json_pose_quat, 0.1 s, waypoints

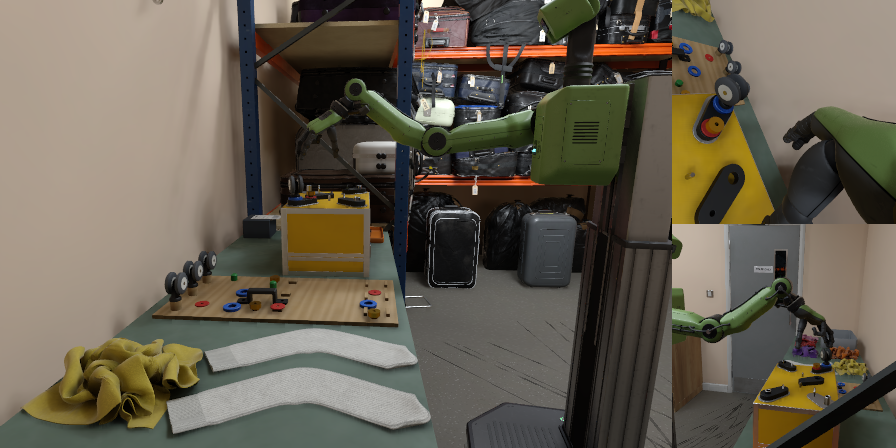R 749 -39 338, 19 -25 -95, 80 60 0, 96, tips 15 -12 123, 24 106 124, 6 106 125, -10 40 66. Base. Camera 406 1225 391, 22 -95 -20, -98 -22 0
{"arm": {"position": [0.749, -0.039, 0.338], "rotation": [0.142, 0.441, 0.883, -0.071], "gripper": 0.096, "thumb": [0.015, -0.012, 0.123], "index": [0.024, 0.106, 0.124], "middle": [0.006, 0.106, 0.125], "ring": [-0.010, 0.040, 0.066]}, "base": [0.000, 0.000, 0.000]}

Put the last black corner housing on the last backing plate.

{"arm": {"position": [0.748, -0.040, 0.276], "rotation": [0.142, 0.445, 0.881, -0.076]}}
